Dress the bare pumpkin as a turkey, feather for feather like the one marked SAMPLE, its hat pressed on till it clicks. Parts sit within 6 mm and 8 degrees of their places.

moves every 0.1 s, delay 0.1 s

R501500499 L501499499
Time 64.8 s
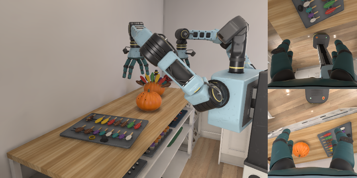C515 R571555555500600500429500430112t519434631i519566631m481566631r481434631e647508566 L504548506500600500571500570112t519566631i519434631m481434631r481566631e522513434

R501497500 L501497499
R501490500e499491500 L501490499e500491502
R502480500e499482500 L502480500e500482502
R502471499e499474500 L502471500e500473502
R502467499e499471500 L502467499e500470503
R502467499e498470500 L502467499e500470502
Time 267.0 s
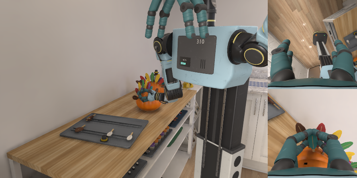C515 R511609623412501548530422556000t519494629i519504630m481520630r481482630e556577527 L523500363500600500447500585112t519566631i519434631m481434631r481566631e597465364

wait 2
Rt500513493i500477485m500474489r500527487
Rt500500498i500494495m500486495r500514495
Rt500487502i500513501m500499500r500499500
Rt500483502i500519501m500503501r500495500
Ri500519502m500503501r500495500
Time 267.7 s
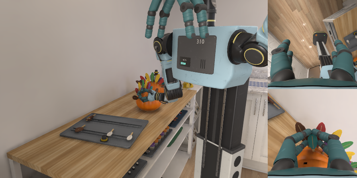C515 R511609623412501548529422555005t519487630i519509630m481521630r481480631e556577527 L523500363500600500447500585112t519566631i519434631m481434631r481566631e597465364

Ri500512501m500503501r500496500
Ri500505500m500501500r500498500
hold
R502500500
R504500499r500501500
R508500496
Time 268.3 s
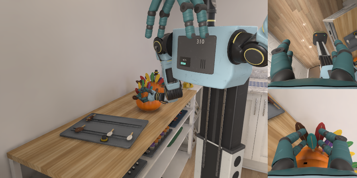C515 R511609623412501548529422555031t519477631i519524631m481523631r481476631e556577527 L523500363500600500447500585112t519566631i519434631m481434631r481566631e597465364

R512499494r500500501
R515498488496497496500r500499500
R516495482489490489500
R511493474483483481500
R504490469479476474500
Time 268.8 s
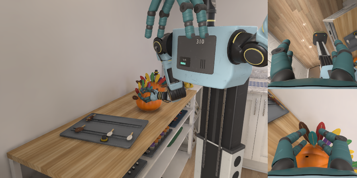C515 R516608619410509543522424561031t519476631i519524631m481524631r481476631e560577525 L523500363500600500447500585112t519566631i519434631m481434631r481566631e596465364

R496490464478472469500
R489490460479471464500r500501500e540475521
R484492456481471460500
R480493453485472457500
R477494448489473455500
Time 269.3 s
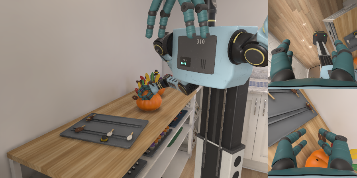C515 R513605604417555503467446577031t519476631i519524631m481524631r481476631e577569528 L523500363500600500447500585112t519566631i519434631m481434631r481566631e596465364

R474495443493475453500
R472497437497477451500
R471500431500480450500
R470503425503483451500e470495545
R470506421505486454500e456501544
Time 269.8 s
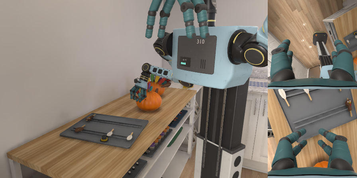C515 R503605579469593478423489562031t519476631i519524631m481524631r481476631e580561542 L523500363500600500447500585112t519566631i519434631m481434631r481566631e596465364

R472508418507489461500e450499543
R475512417508491469500e447495542
R479516416508491479500e451491538
R485522415508491489500e456496525
R490527418508489500500e468503510
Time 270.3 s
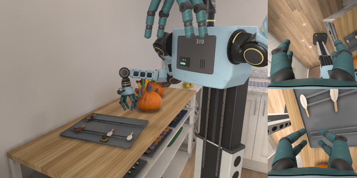C515 R493610547516598487417521552031t519476631i519524631m481524631r481476631e563559558 L522500363500600500447500585112t519566631i519434631m481434631r481566631e597465364

R495531422507488509500e481509497
R499534432506487514500e492510492
R502536443504488516500
R503534458502490513500
R503531473501492510500
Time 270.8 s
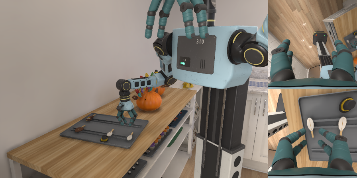C515 R491623521507600499408506540031t519476631i519524631m481524631r481476631e554562559 L523500363500600500447500585112t519566631i519434631m481434631r481566631e597465364

R502523486
R501514494
R501506498
hold
hold
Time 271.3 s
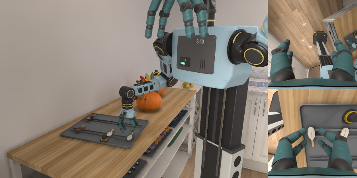C515 R492631515500600500406500535031t519476631i519524631m481524631r481476631e555563557 L523500363500600500447500585112t519566631i519434631m481434631r481566631e597465364

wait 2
R502508500500497500500
R504517500500494500500
R505524500500492500500
R504526500500493500500
R503524500
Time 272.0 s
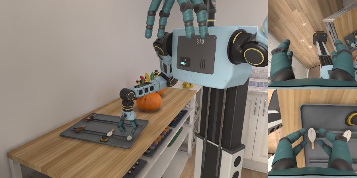C515 R492635515500600500405500530031t519476631i519524631m481524631r481476631e554564557 L523500363500600500447500585112t519566631i519434631m481434631r481566631e597465364

R502520500
R502515501
R501510501
R501506501
R501503500
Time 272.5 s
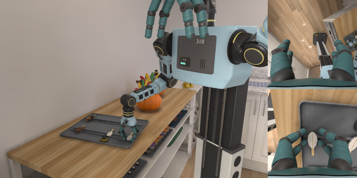C515 R493642515500600500404500526031t519477631i519524631m481524631r481476631e554565556 L523500363500600500447500585112t519566631i519434631m481434631r481566631e597465364

hold
Rt499498500
Rt499504500i500495500m500495500r500505500
Rt500504500
Rt500504500m500495500
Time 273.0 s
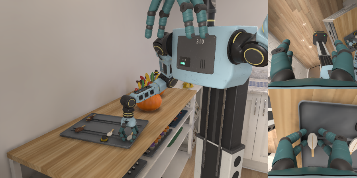C515 R493643515500600500404500526027t518479631i519522631m481522631r481478631e554565555 L523500363500600500447500585112t519566631i519434631m481434631r481566631e597465364

Rt500504500i500496500m500501500r500499500
Rt500504500i500496500m500501500r500499500
Rt500504501i500496501
Rt500504500i500496500
Rt500505500i500495500m500499500
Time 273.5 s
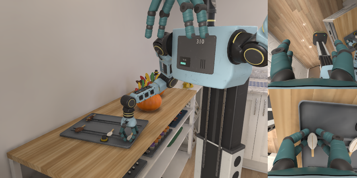C515 R493643515500600500404500526014t518485631i519516631m481522631r481478631e554565555 L523500363500600500447500585112t519566631i519434631m481434631r481566631e597465364

Rt500506500i500494500
Rt500505500i500495500
Rt500505500i500495500
Rt500505500i500495500
Ri500495500
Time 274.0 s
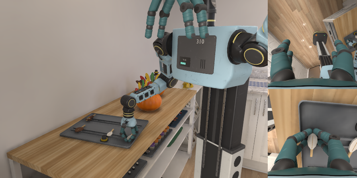C515 R493643515500600500404500526000t518493631i519509631m481522631r481478631e554565555 L523500363500600500447500585112t519566631i519434631m481434631r481566631e597465364

Rt500503498i500495497m500493498r500507498
Rt500508495i500487493m500485495r500515495
Rt500510494i500484491m500482493r500518493
Rt500511494i500483490m500480492r500520492
R501497500t500512493i500480488m500477490r500522491
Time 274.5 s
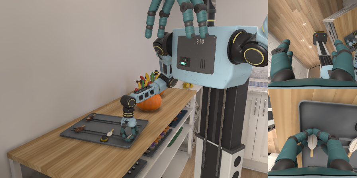C515 R493643515500600500404500526000t518495630i519507630m481520631r481480630e554565555 L523500363500600500447500585112t519566631i519434631m481434631r481566631e597465364

R501494500t500513493r500523491
R501489500i500479488m500476490
R501485501r500524490
R500482501i500478487m500475489
R501482501t500514492r500525489
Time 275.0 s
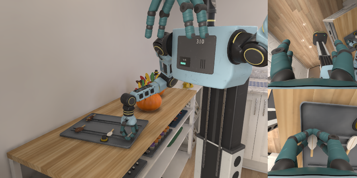C515 R493640515500600500404500526000t518496630i519506630m481519631r481480630e554564556 L523500363500600500447500585112t519566631i519434631m481434631r481566631e597465364

R501487500i500477486m500474488
R501492500t500515492r500526488
Rm500473488
hold
hold
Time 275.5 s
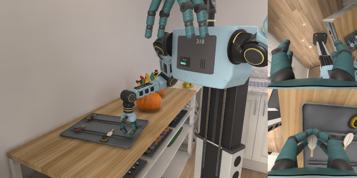C515 R493636515500600500404500526000t519496630i519506630m481519631r481480630e554563557 L523500363500600500447500585112t519566631i519434631m481434631r481566631e597465364

hold
R500490513497504500500
R500480527495509501500
R501473548492515501500
R503471564489519501500t500516491i500475485m500472487r500528487
R506471577488522503500t500517490i500473482m500469485r500530485e546476500
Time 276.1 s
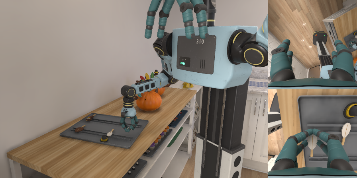C515 R493630524500600494407502536000t519496630i519506630m481519631r481480630e558560560 L523500363500600500447500585112t519566631i519434631m481434631r481566631e597465364

R508470583488523506500e551490478
R513469586490524510500e551505457
R519469586492524513500e543513449
R524469585493525517500e533515448
R528469583494525520500e526509457
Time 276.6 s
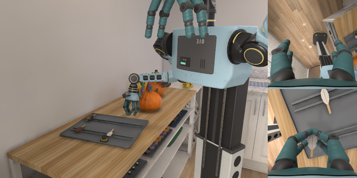C515 R495618555485597480422501562000t519496630i519506630m481519631r481480630e577556552 L523500363500600500447500585112t519566631i519434631m481434631r481566631e597465364

R530468582495526524500
R531467581497527527500
R532466580498529531500
R532465579498530533500
R533465577499531536500
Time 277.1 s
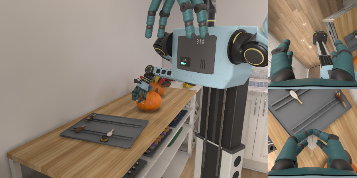C515 R505605586448584485451484586000t519496630i519506630m481519631r481480630e585558539 L523500363500600500447500585112t519566631i519434631m481434631r481566631e596465364

R534465577500531538500
R534466576501532541500
R533468576502533542500
R530471574504533541500
R526476571506532539500
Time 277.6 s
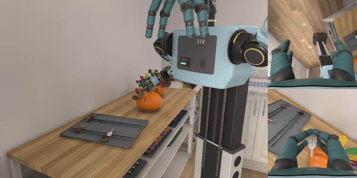C515 R516590616412546514501473596000t519496630i519506630m481519631r481480630e583562535 L523500363500600500447500585112t519566631i519434631m481434631r481566631e597465364

R520485564507529534500
R513495557507524529500
R505504544505518521500
R499510531503512514500
R497510518502507508500
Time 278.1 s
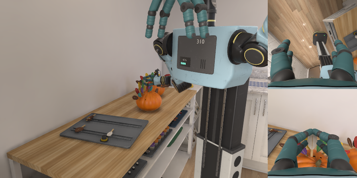C515 R522585640411507544542474587000t519496630i519506630m481519631r481480630e570568539 L523500363500600500447500585112t519566631i519434631m481434631r481566631e597465364

hold
hold
hold
R500500500
hold
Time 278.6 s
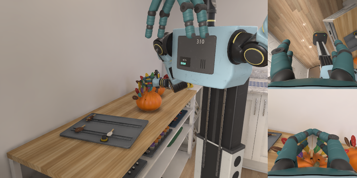C515 R521587643412502548546475585000t519496630i519506630m481519631r481480630e565569542 L523500363500600500447500585112t519566631i519434631m481434631r481566631e597465364

hold
R501501500
R502503500
R502505500
R502506501
R501507501
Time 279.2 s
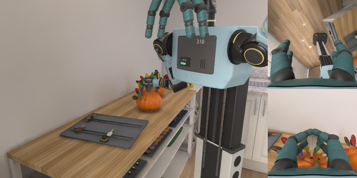C515 R521588643413502548547476585000t519496630i519506630m481519631r481480630e565569542 L523500363500600500447500585112t519566631i519434631m481434631r481566631e597465364

R501507501
R501507501
R501507501
R502508501
R501508501
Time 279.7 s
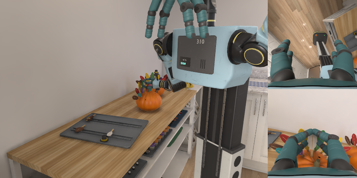C515 R521591644412502548547475585000t519496630i519506630m481519631r481480630e564569544 L523500363500600500447500585112t519566631i519434631m481434631r481566631e597465364

R501508501
R501507501
R501508501
R502507501
R502508501
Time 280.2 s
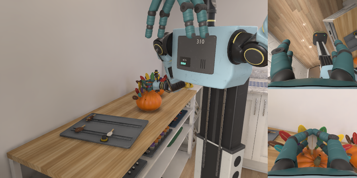C515 R522594644412502548546475585000t519496630i519506630m481519631r481481630e563569545 L523500363500600500447500585112t519566631i519434631m481434631r481566631e597465364

R501507502
R501507501
hold
hold
R501501500
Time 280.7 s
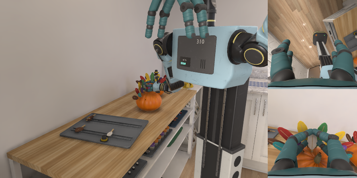C515 R522597645412502548547475585000t519496630i519506630m481519631r481481630e562568547 L523500363500600500447500585112t519566631i519434631m481434631r481566631e597465364

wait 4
Rt500516490i500474483m500471485r500529485
Rt500506495i500486491m500480491r500520492
Rt500490500i500505499m500495498r500505498
Rt500482502i500517502m500504501r500497501
Rt500483502i500517502m500505500r500496500
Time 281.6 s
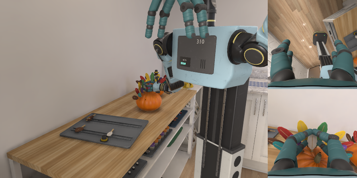C515 R522597645413502548547475585000t519493629i519506629m481519631r481480630e562568547 L523500363500600500447500585112t519566631i519434631m481434631r481566631e597465364

Ri500514502r500496501
Rm500503500r500498500
Ri500503500m500501500
hold
R503500498m500499500
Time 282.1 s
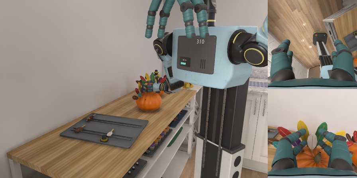C515 R522597645413502548547475585031t519476631i519523631m481524631r481477631e562568547 L523500363500600500447500585112t519566631i519434631m481434631r481566631e597465364

R506500497
R510499494
R513498488500498498500m500501500
R514494473500492492500m500501500
R509489456500484485500
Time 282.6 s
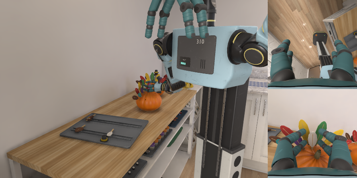C515 R525597642412503548546475585031t519476631i519524631m481524631r481476631e563568546 L523500363500600500447500585112t519566631i519434631m481434631r481566631e597465364

R493484440500474477500e543492469
R476481430500466471500
R460481426500462466500
R451482425501461464500
R445483426503461462500
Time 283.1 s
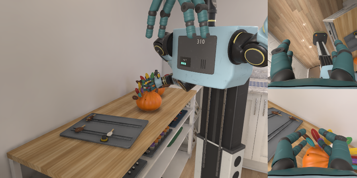C515 R519591618407534515502466594031t519476631i519524631m481524631r481476631e578565536 L523500363500600500447500585112t519566631i519434631m481434631r481566631e596465364

R443484427504463462500
R442484427505464462500e502479534
R442484427507466463500e486486542
R442483426508469465500e468496545
R443482426510472467500e457495551
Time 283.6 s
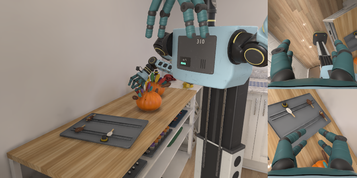C515 R497586589438575480444475579031t519476631i519524631m481524631r481476631e583557543 L523500363500600500447500585112t519566631i519434631m481434631r481566631e597465364

R445480425512474469500e447491555
R448479424514476472500e436484558
R451478422516479475500e425476558
R455478421516482479500e414469552
R459477421517484483500e406464542
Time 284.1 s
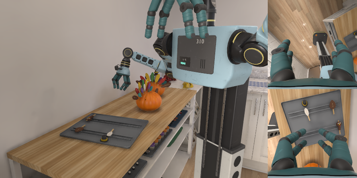C515 R476579560479596481415492553031t519476631i519524631m481524631r481476631e563553564 L523500363500600500447500585112t519566631i519434631m481434631r481566631e597465364

R465478424516486486500e403462529
R471479432513489490500e410461516
R478482443510492493500
R484485456506494495500
R489489469503496497500
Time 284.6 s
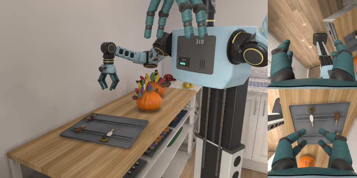C515 R464572533498600498407499537031t519476631i519524631m481524631r481476631e528539576 L522500363500600500447500585112t519566631i519434631m481434631r481566631e597465364

R494493482
R497496491
hold
hold
hold
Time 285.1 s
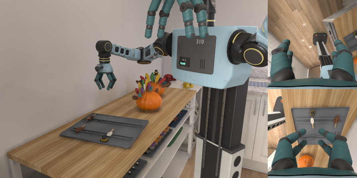C515 R461570527500600500406500535031t519476631i519524631m481524631r481476631e518533575 L523500363500600500447500585112t519566631i519434631m481434631r481566631e597465364

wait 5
R502499499
hold
hold
hold
hold
R501501500 L502501500
R501505500e499505500 L502505500e499505500
R501511500e499511500 L502511500e499512500
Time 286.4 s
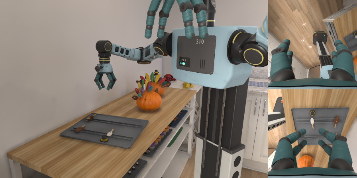C515 R461570526500600500406500535031t519476631i519524631m481524631r481476631e518533575 L523500363500600500447500585112t519566631i519434631m481434631r481566631e597465364

R502517500e499518500 L502518500e499519500
R502523500e499523500 L501524500e499524500
R502529500e500527500 L501530500e500528499
R501534500e500529500 L502534500e500530498
R501533500e500529500 L502533500e500530498
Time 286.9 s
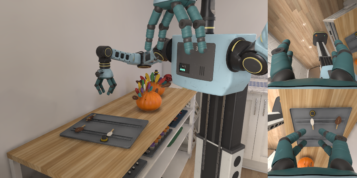C515 R461578526500600500406500535031t519476631i519524631m481524631r481476631e518539575 L523508363500600500447500585112t519566631i519434631m481434631r481566631e597471364

R501530500e499528500 L502531500e500529499
R502527500e499528500 L502528500e499528500
R502527500e499528500 L502527500e499528500
R502528500e499528500 L502528500e499529500
R501529500e499529500 L502529500e499529500
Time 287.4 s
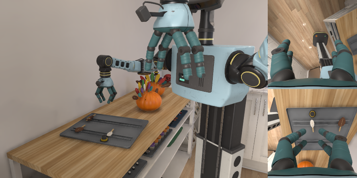C515 R461590526500600500406500535031t519476631i519524631m481524631r481476631e518551575 L523520363500600500447500585112t519566631i519434631m481434631r481566631e597483363

R501528500e499529500 L502529500e499529500
R501528500e499528500 L501529500e499529500
R502527500e499528500 L501527500e499529500
R502528500e499528500 L501528500e499529500
R502528500e499528500 L502528500e499529500
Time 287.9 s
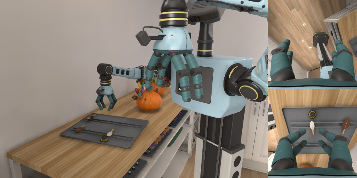C515 R461601526500600500406500535031t519476631i519524631m481524631r481476631e518562575 L523532363500600500447500585112t519566631i519434631m481434631r481566631e597494363

R501528500e499529500 L502529500e499529500
R501528500e498529500 L502528500e499529500
R501528500e499529500 L502529500e499529500
R501528500e499528500 L502528500e499529500
R501528500e499528500 L501529500e499529500
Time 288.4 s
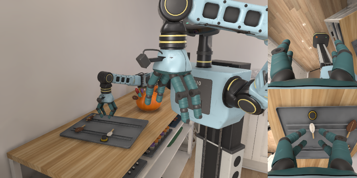C515 R461613526500600500406500535031t519476631i519524631m481524631r481476631e518573575 L523543363500600500447500585112t519566631i519434631m481434631r481566631e597506363

R501528500e499528500 L501528500e499529500
R502527500e499528500 L501527500e499528501
R502524500e498528500 L502524500e499527502
R502519500e498525500 L502519500e498524502
R501512500e497517499 L502513500e498517502
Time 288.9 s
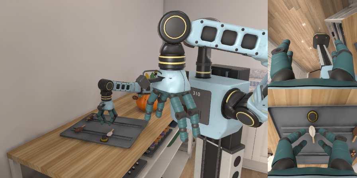C515 R461623526500600500406500535031t519476631i519524631m481524631r481476631e518584575 L523553363500600500447500585112t519566631i519434631m481434631r481566631e597517363

hold
hold
hold
hold
R501502500
R501505500
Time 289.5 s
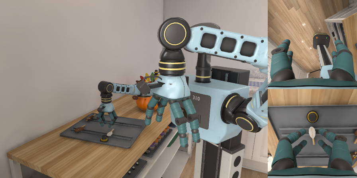C515 R461626526500600500406500535031t519476631i519524631m481524631r481476631e518589575 L523556363500600500447500585112t519566631i519434631m481434631r481566631e597521364

R502512501
R502518501501499500500
R502517501
hold
hold
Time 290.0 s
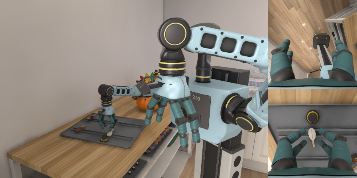C515 R461631527500600500406500534031t519476631i519524631m481524631r481476631e519589575 L523556363500600500447500585112t519566631i519434631m481434631r481566631e597521364

hold
hold
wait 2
R501507500499501500500
R501514500
R501521500
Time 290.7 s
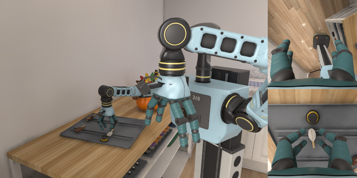C515 R462632527500600500406500534031t519476631i519524631m481524631r481476631e519590575 L523556363500600500447500585112t519566631i519434631m481434631r481566631e597521364

R501523501
R501521501
R501516501
R501512500
R502509500
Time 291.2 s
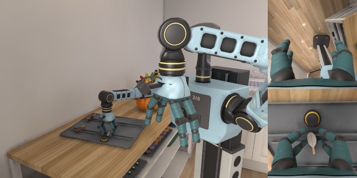C515 R461640527500600500406500535031t519476631i519524631m481524631r481476631e520591575 L523556363500600500447500585112t519566631i519434631m481434631r481566631e597521364

R502507500
R501505500
R501504500
hold
hold
